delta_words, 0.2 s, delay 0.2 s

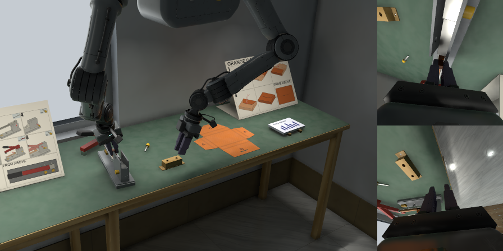R 2 837 1477, -31 94 -13, 42 2 -91, 22. L -260 876 1523, 12 94 33, -88 25 -41, 12. Base. Camera 970, 2 45 90, 100 -4 0

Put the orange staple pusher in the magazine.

R right 0 L down 5 tipaway 0 close 4 B500500500
